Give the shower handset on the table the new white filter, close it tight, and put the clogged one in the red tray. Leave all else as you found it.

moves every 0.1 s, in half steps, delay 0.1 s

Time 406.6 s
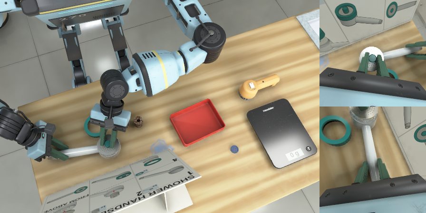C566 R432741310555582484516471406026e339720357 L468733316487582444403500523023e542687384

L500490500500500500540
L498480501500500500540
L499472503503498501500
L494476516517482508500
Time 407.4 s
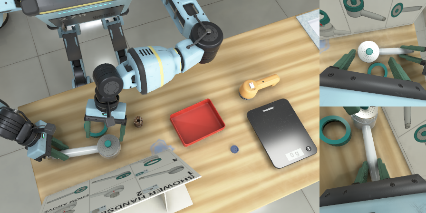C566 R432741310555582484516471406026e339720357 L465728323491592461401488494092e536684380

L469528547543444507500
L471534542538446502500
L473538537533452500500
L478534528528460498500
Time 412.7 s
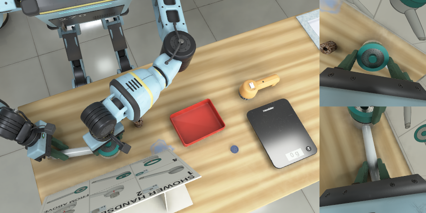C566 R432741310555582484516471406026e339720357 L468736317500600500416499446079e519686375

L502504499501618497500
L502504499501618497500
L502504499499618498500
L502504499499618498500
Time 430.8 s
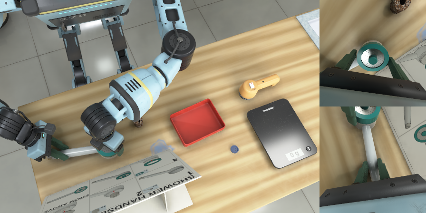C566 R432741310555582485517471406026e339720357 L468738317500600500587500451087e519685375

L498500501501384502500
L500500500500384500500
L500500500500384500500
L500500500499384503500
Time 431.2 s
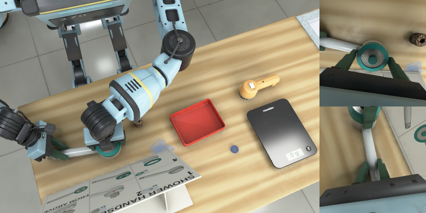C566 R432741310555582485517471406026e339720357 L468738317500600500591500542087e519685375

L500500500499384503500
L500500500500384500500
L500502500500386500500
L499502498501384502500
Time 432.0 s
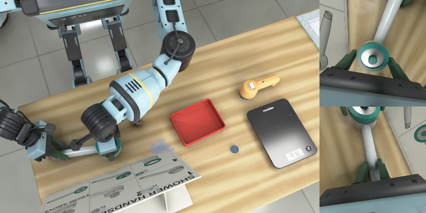C566 R432741310555582485517471406026e339720357 L468738317500600500464500593087e519686375

hold
L500500500500502500460
L500500500500502500460
L500500500500500500460
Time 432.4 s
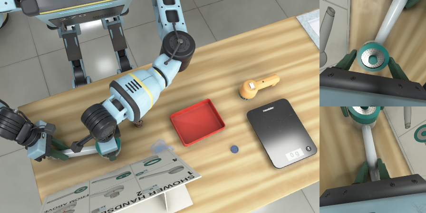C566 R432741310555582484516471406026e339720357 L468738317500600500462500592079e519686375

L500500500500500500490
L500500500500502500490
L500500500500536500490
L500500500499578498500
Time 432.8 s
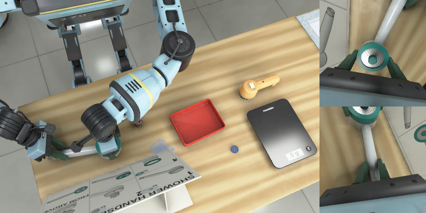C566 R432741310555582484516471406026e339720357 L468738317500600500465500594079e519686375

L500500500499600498500
L500500500500606500500
L500500500500606500500
L500500500500608500500
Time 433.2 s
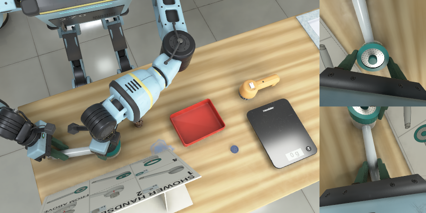C566 R432741310555582484516471406026e339720357 L468738317500600500537500593079e519686375

L500500500500608500500
L500500500500606500500
L500500500500594500500
L500500500500580500500
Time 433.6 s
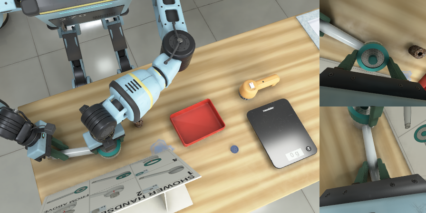C566 R432741310555582484517471406026e339720357 L468738317500600500592500540079e519685375

L500500500500564500500
L500500500500550500500
L500500500497540499500
L499500503500534500500
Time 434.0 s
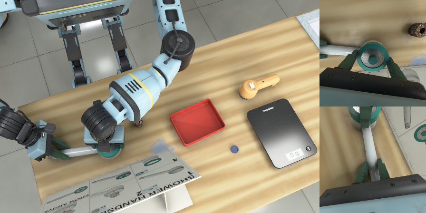C566 R432741310555582484516471406026e339720357 L469738317500600500600500500079e519685375

L499500503500522500500
hold
L499500503500508500500
hold
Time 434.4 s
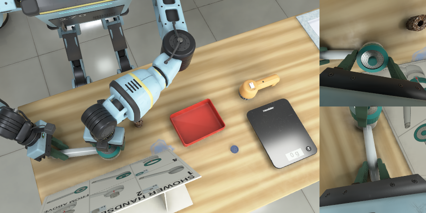C566 R432741310555582484515471405026e339720357 L469738317500600500600500490080e519685375

hold
L498500501500514500500
L498500501500524500500
L497500503500526500500
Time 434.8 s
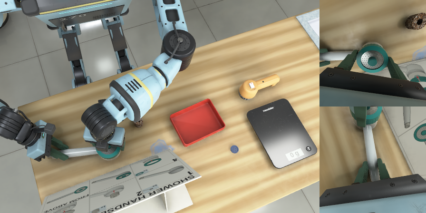C566 R432741310555582484515471405026e339720357 L469738317500600500599500485080e519685375

L497500503500524500500
L496500502501516502500
hold
hold
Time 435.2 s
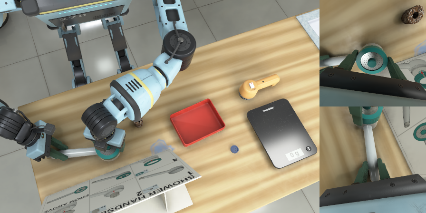C566 R431741310555582484515471405027e339720357 L469738317500600500596500474078e520685375

L496500500500516500500
L496500500500526500500
L496500500500528500500
L495500503501524502500
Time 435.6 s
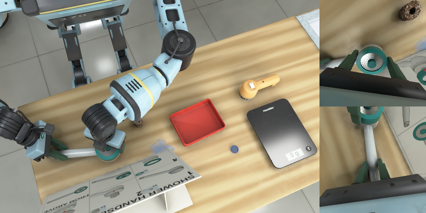C566 R431741310555582483515471405027e339720357 L469738317500600500593500465078e519685375

L493500503501518502500
hold
L492500502
hold
R505500502498496501525 L492500502500506500512
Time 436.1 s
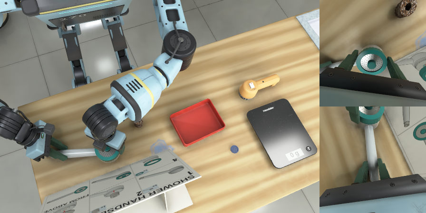C566 R431741310555582483515471405027e339720357 L469738317500600500591500458078e520685375

hold
R504502500500496500500
hold
R499498503 L502494499
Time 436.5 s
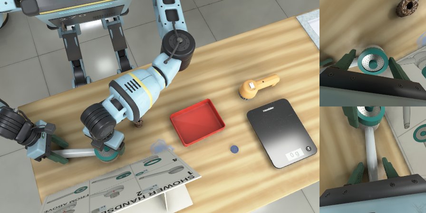C566 R432741310555582484516471406052e339720357 L468738317500600500590500456090e519685375

R498474510 L500470500
R497446517 L501446502500496500500
R495426518 L504454505496472502500
R491418519 L510478508491446504500
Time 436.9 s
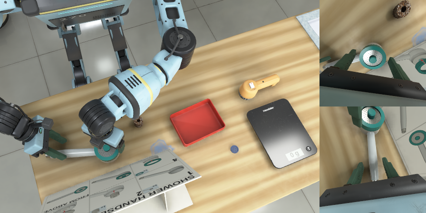C566 R431734312555582484516471406052e339718356 L468730317500600499591500459090e519682375

R487414528 L513494509487430506500
R483416541 L514494511488424508500
R476434553 L515494513489424509500
R472456559 L518496516489424509500
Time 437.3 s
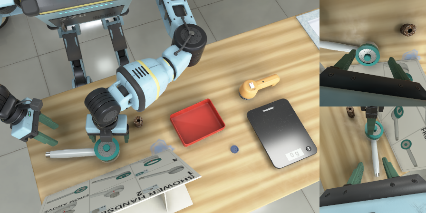C566 R428716320555582484517471406052e337711354 L471728319499600490599502510090e526681377

R475482556 L518498516488424512500
R480500547 L518498516487424515500
R488506527 L519500518490424518500
L521500517491424519500e542502520
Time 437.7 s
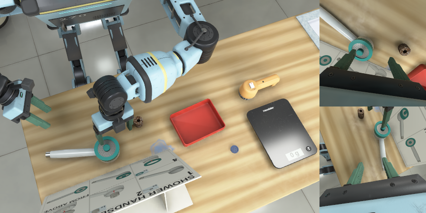C566 R423712330555582484517470406052e330707357 L475728323499598480578514561090e535682380

L522500519490426520500e537504518
L522500519490426520500e538510520
L520502519491426524500
L520504519490426527500
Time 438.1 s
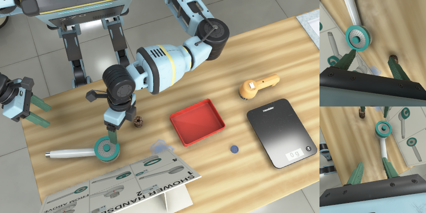C566 R423713331555582484517471406052e329707358 L479728327498596471532528590090e543683384

L522506519490428527500
L522506519491428528500
L520508519492428530500
L520508519493430532500
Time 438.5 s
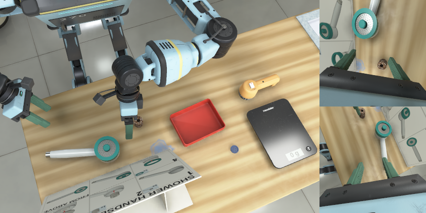C566 R423713331555582484517471406052e329707358 L484729331497593462475536590090e551688389

L519510518492430535500
L518510516492430535500
L518512516493432536500
L517514514493434538500e521534528
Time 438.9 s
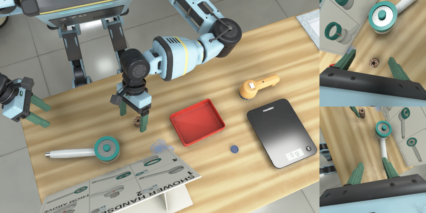C566 R423713331555582484517471406052e329707358 L488731335496589454426529561090e556695394

L515514513493436538500e519534527
L511514510494442536500e513532523
R500500500 L508512507496452528500
L507510506496464524500
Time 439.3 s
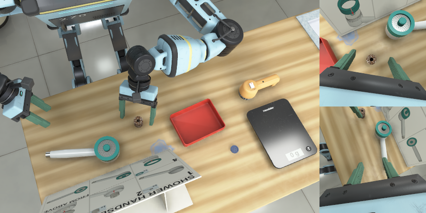C566 R423713331555582484517471406052e329707358 L491734338496585447403508521090e560702400

L503506503498480514500
hold
L500500500
hold
L500504500500500500462
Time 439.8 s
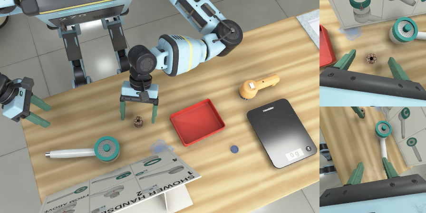C566 R423713331555582484517471406052e329707358 L492735338495584445400500508090e561706402

L500522500
L500540500
L502542499
L502534499
